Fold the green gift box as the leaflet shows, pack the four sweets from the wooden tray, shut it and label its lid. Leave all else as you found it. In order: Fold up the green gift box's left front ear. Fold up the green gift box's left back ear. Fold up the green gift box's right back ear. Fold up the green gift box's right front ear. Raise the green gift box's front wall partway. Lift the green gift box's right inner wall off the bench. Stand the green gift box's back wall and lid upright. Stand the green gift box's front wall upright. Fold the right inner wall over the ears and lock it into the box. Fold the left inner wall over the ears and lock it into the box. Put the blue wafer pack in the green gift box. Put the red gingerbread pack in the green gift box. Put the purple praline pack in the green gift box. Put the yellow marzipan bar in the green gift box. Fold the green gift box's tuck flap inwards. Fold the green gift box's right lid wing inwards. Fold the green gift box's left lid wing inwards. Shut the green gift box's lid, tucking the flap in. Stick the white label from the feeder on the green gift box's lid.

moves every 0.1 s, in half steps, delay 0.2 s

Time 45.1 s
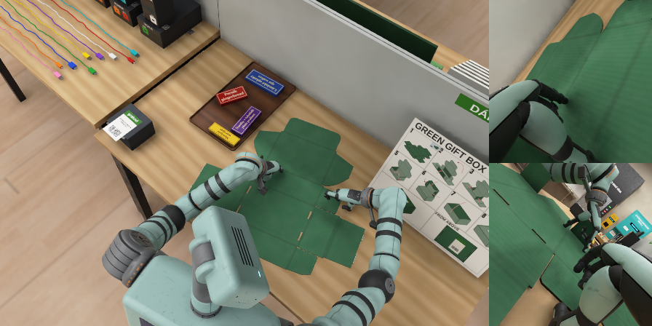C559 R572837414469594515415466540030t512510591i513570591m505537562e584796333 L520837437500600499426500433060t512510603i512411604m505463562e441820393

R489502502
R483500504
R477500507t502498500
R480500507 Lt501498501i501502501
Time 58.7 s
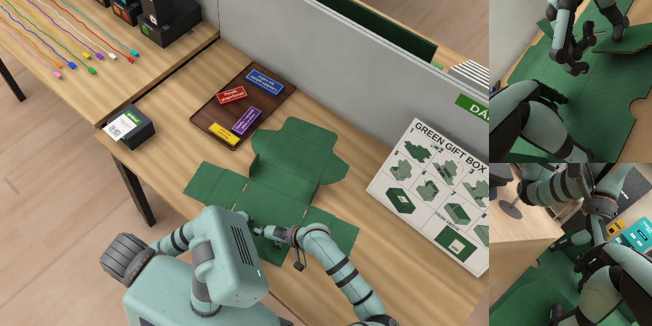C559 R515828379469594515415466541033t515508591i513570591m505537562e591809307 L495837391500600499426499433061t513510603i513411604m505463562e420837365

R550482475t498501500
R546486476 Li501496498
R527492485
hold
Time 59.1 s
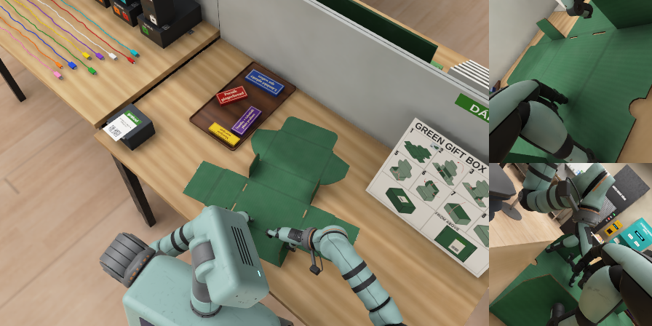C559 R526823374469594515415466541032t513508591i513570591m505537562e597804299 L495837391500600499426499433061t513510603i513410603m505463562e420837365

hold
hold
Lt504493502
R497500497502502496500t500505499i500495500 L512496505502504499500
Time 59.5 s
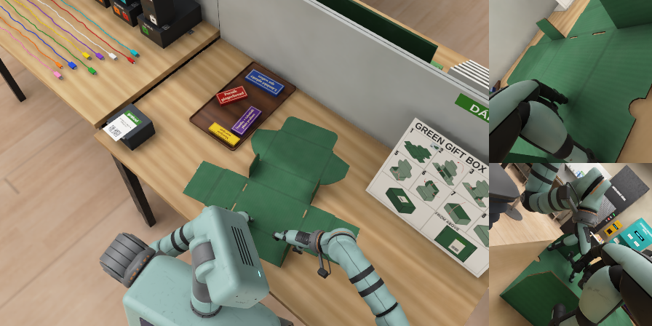C559 R528822373469594515415466541032t513509591i513570591m505537562e597803298 L495837391500600499426499433061t513510603i513410603m505463562e420837365

R496506493506502489500e496508493 L530476516502512499500
R497510487510502484500i500495500 L549470529502520499500i501497498
R494512484511502482500t501505500i501495500 L564480537502526499500t498502499i499501500
R491512484511502482500i501495500 L571494542500530500500t497505499i499502501
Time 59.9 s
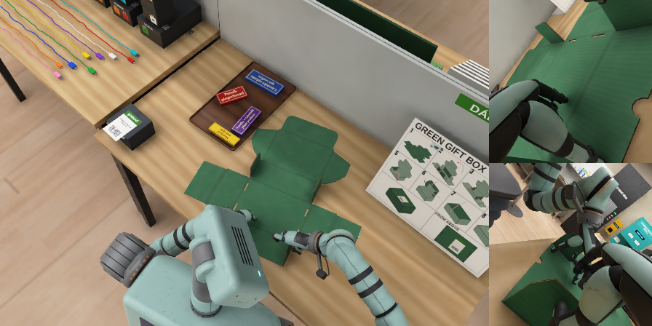C559 R528823373473595517414468541027t513512591i513566591m505537562e597804297 L498835393500600500423499436056t516505605i514410603m505463562e424836368

R491510484511502482500i501495500 L572498543499532498500t496506498
R491512484510502481500t500502500i500495500 L569502543500532497500
R491512484508502482500i500495500 L565506542500530497500
R494508490507502486500t500502500i500495500 L549514529502522499500
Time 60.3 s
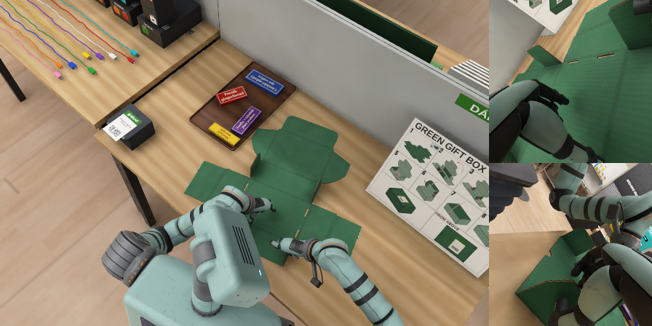C559 R527827369488596526411478540019t514517591i514560591m505537562e597805294 L516833404499600499410499457058t513508604i513412604m505463562e436828383

Rt501504500i501495500 L522524513
R497498497502500499500t501504500i501495500 L504522502
Rt501504500i501495500 L496512498
Rt500499500i500495500 L497512500
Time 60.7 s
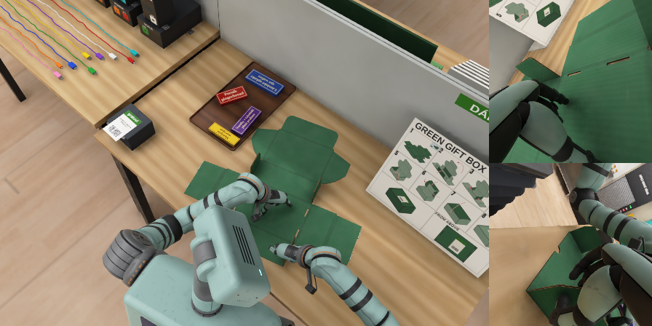C559 R527829368496595530410483540014t514519591i515555591m505537562e596806293 L524837409499600500405499469060t513510603i513412604m505463562e439826386

Ri500495500
Ri500495500 Lt502498501
Ri501495500
Ri501495500 Li501500500
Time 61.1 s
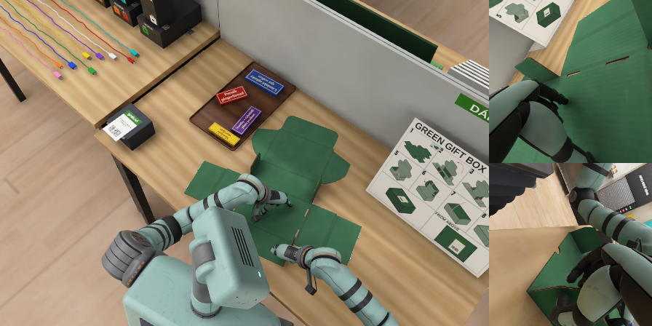C559 R527828367496595531410483540010t514520591i515549592m505537562e596806293 L524837409500600500405500469061t512511603i512412604m505463562e439826386

Rt500503499i500499499
Rt501510497i501494496m500500498
Rt500503500i500498500m500500501 Lt502497501
Rt500506498i501494498m500499499
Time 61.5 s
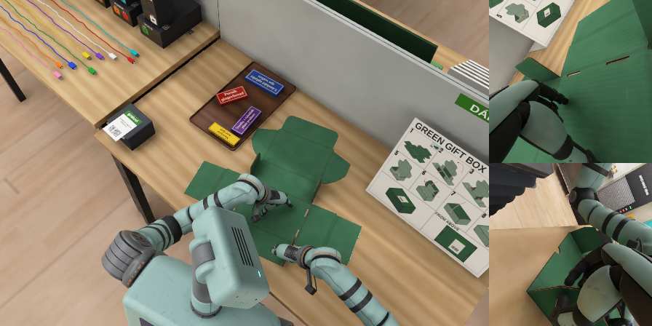C559 R527828368496595531410483540008t514520591i516544592m505537562e596806293 L524837409500600500405500469061t512511603i512412604m505463562e439826386

Rt501513494i502491494m500499498
Rt502519490i504486488m500500497 Lt502496501
Ri503490492 Li501501501
Ri502491493m500500497 Lt503496501
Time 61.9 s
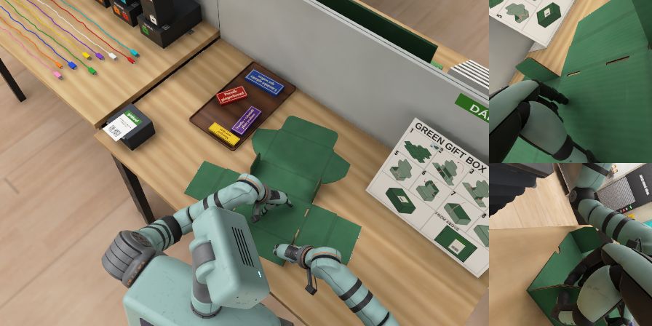C559 R527828367496595530410484540002t515523591i517538588m505538562e596806293 L524837409500600500405500469061t512511603i513412604m505463562e439826386

Lt503495501
hold
Rm500500497
R499494508 Lt503494501i502500500
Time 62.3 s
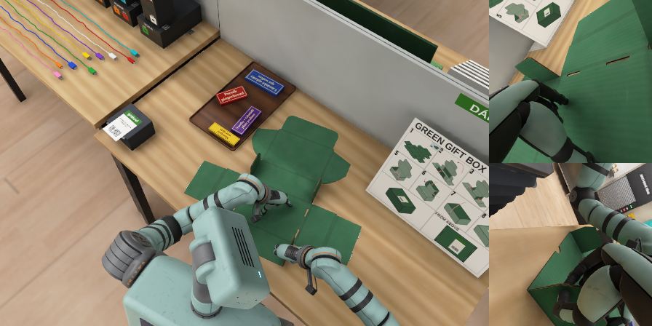C559 R527828367496595530410484540001t515525592i517537588m505540560e596806293 L524837409500600500405500469061t512511603i513412604m505463562e439826386

R506482522500500500500
R512474535
R514476541499500498500
R520482544497502497500t499515489i503490490m500499498
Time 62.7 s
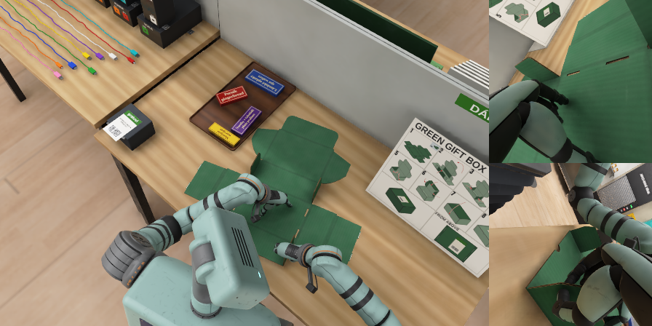C559 R528826369497595530410484540001t516525592i517537589m505541558e597804295 L524837409499600500405499469060t512510603i513412604m505463562e439826386

R521488548499502496500 Lt504496500
R521496548498502494500
R521504548496502493500t497513492i503488490m500499499
R522510547496502493500 Lt504495501
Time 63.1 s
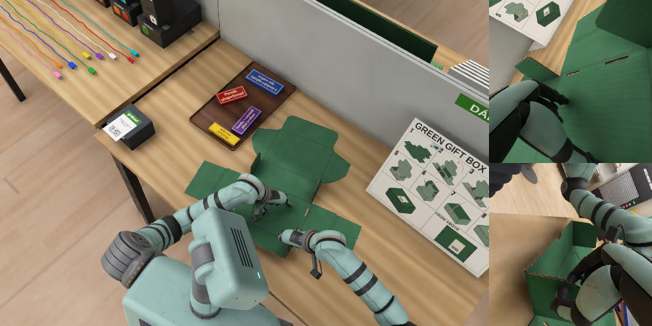C559 R532822377500596528410488541001t518526590i517539589m505541556e598799303 L524837409499600500405499469059t512509603i513412604m505463562e439826386

R521516545496504493500t498511494i503486488m500499499 Li501501501
R520522544496504490500e485508529
R521530543496504490500
R515530532496502493500t501510495m500499499
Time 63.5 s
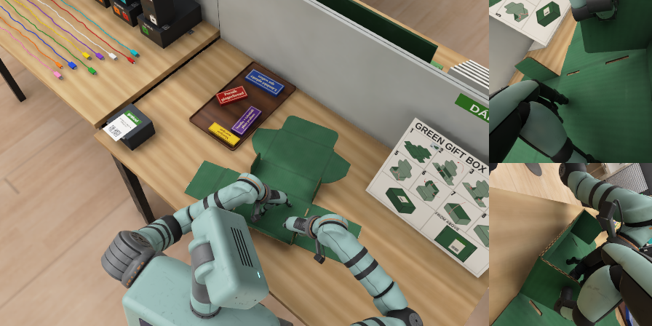C559 R536822386506597525410494543000t515528589i517540590m505540555e598796311 L524837409499600500405499469060t513510602i513411604m505463562e439826386

R507518515499502496500 Li501503501
R498502494503500500500
R488484471505498506500 Li500503501
R479478455506498510500
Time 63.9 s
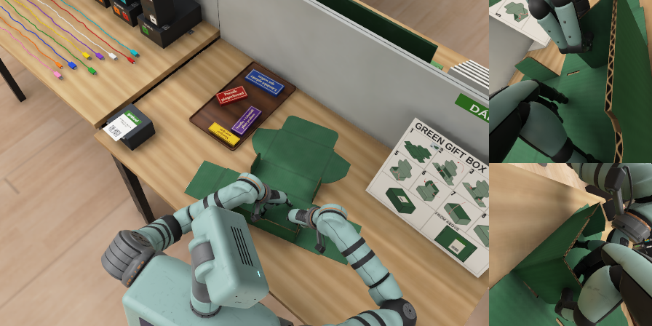C559 R539827393511597522410500544000t514528589i517539589m505539554e595797315 L524837409499600500405499469060t513510602i513411604m505463562e439826386

R475480447506498513500i503486488m500499499 Li500504501
R480488459504496510500
R490496482502498506500t503516493i504482484
R496498495t504517492i505482483
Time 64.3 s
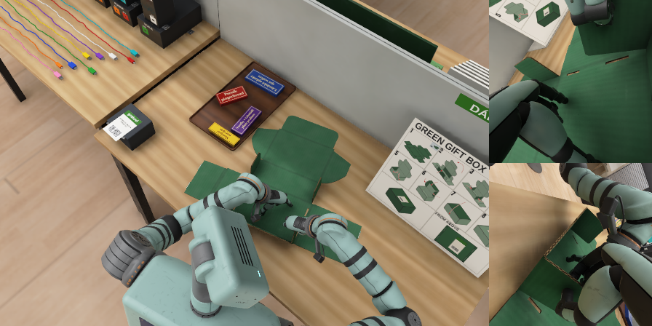C559 R535822385505596527410493543000t513528589i517539589m505539553e598798309 L524837409499600500405499469060t513510602i513411604m505463562e439826386

hold
Li501505501
hold
Rt504518491i505483481 Li500506501
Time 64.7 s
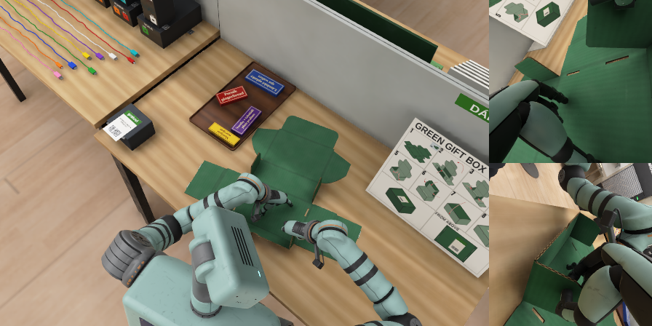C559 R534822382502596528410490542000t513527590i517539590m505538553e598798307 L524837409499600500405499469060t513510602i513411603m505463562e439826386

Li500508502
Li500510503
Li501512503
Li501514504
Li501516504
hold
Rt504518492i505482480
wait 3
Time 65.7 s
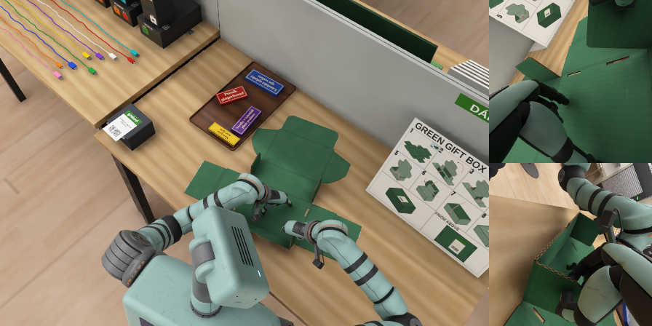C559 R534822382502596528410490542000t513527590i517538590m505538553e598798307 L524837409500600500405500469059t513510602i513414604m505463562e439826386

hold
hold
hold
Rt505517492i505482478 Lt502495501
hold
hold
L496514498
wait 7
Rt505517493i505482477
hold
hold
hold
Lt501495501
hold
hold
hold
hold
hold
hold
Rt506517494i506482476
hold
Rt505515495i505483481
Rt502507498i502492493
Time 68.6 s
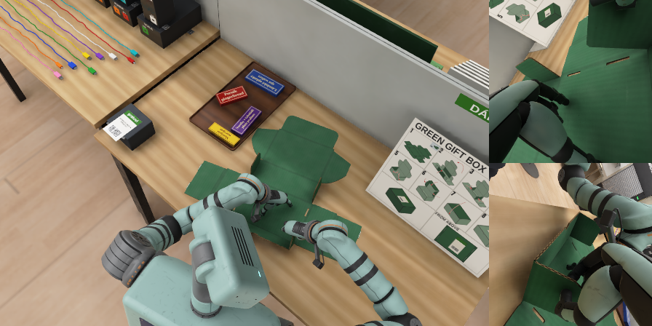C559 R534822382503596528410490542000t514526591i517538590m505538553e598798307 L524837409500600500405500469059t513510603i513414604m505463562e439826386

Rt499502498i500502501
Rt499501498i500503502
Rt499499499 Li502513503
Rt499498499i499503501
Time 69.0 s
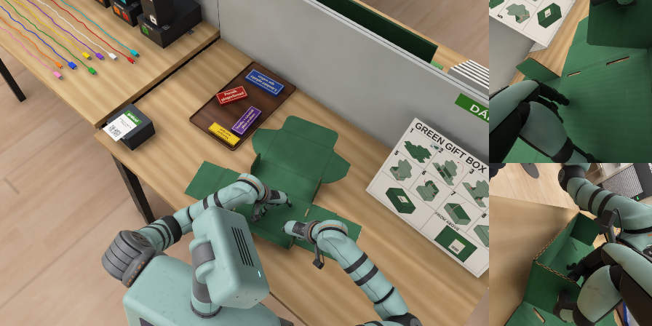C559 R534822382502596528410490542000t514525592i517538589m505538553e598798307 L524837409500600500405500469059t513510603i513414605m505463562e439826386

Rt499495499i499505501
Rt500492500i498516501m500500502
Rt500488501i498517500m500499505
Rt500488503i497521500m500499509 Lt500495501
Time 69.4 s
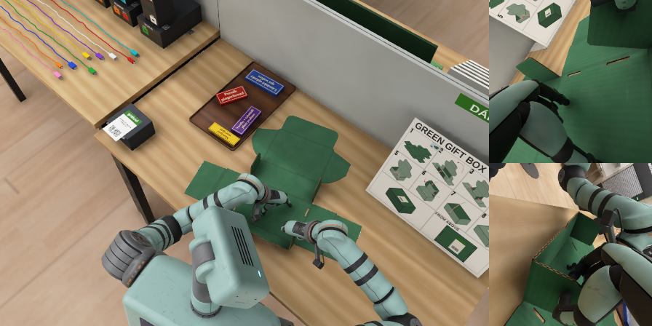C559 R534822382502596528410490542006t513522590i516543591m505538552e598798306 L524837409500600500405500469059t513510603i513414605m505463562e439826386

Rt500487505i498517500
Rt499492503i498512500m500500511 Li501513502
Rt500497500m500500510
Rt500502497m500500510
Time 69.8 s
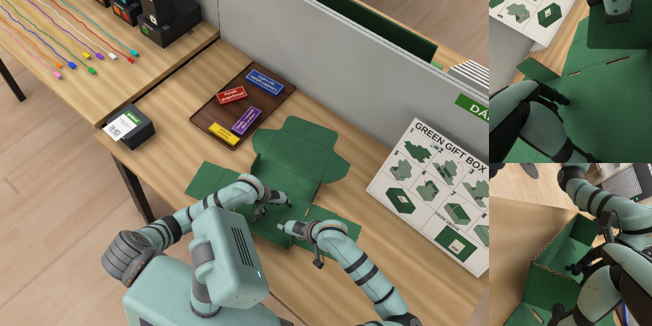C559 R534821382502596528410490542033t513506595i513568591m505537559e598798307 L524837409500600500405500469058t513510603i513414605m505463562e439826386

Rt499504497m500501508
Rt500503497
R501508502
R506486500
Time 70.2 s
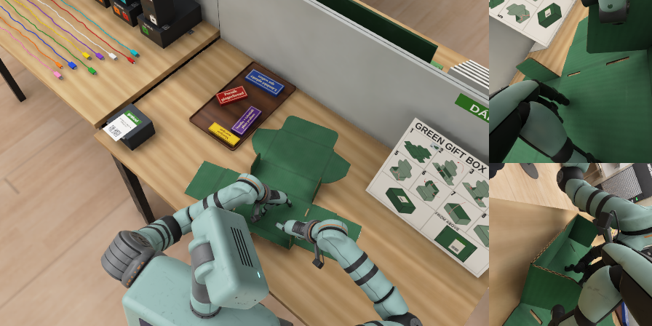C559 R534821382502596528410490542032t512508592i513570591m506537563e598798307 L524837409500600500405500469058t513509603i513414605m505463562e439826386

R514458498498500501500m499500505
R540454494495498512500m500499499e520472480
R569470488490496525500m500499496e519486452
R586488486488496532500m500499495 Lt500495500
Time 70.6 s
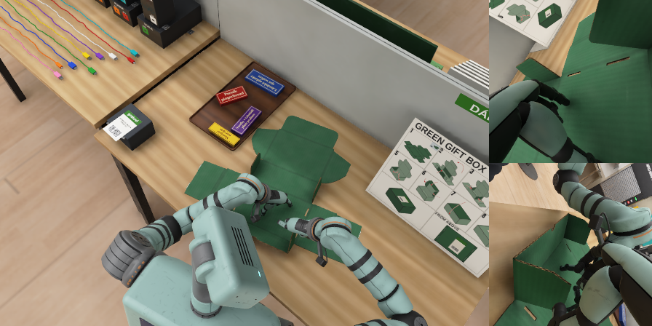C559 R538814381498597526410487542031t513509591i513570591m505537568e601793305 L524837409501600500405501469058t513510603i513415605m505463562e439826386

R591498490488496535500m500500496
R593518491488496529500 Lt500496500
R593538491491498521500
R588556492495498512500
